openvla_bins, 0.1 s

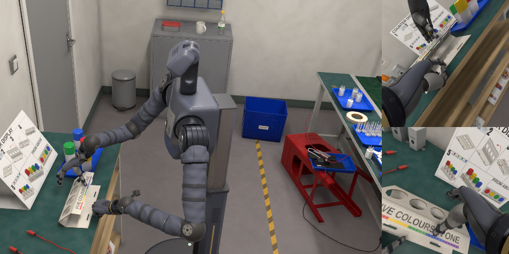R -536 259 1879, 2 94 35, -100 2 3, 96, tips 15 -11 123, 21 104 125, 4 104 126, -12 105 122, -28 103 103. L -394 398 1836, -29 73 61, 81 53 -25, 0, tips 33 -78 95, 29 -110 121, 5 -40 64, -10 -38 59, -22 -37 54. Base. Camera 1342, 7 -84 -53

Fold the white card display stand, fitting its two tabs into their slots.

128 128 128 128 128 128 255 128 128 128 128 128 128 128 128 128 128 128 128 128 128 128 128 128 128 128 128 128 0 128 128 128 128 128 128 128 128 128 128 128 128 128 128 128 128 128 128
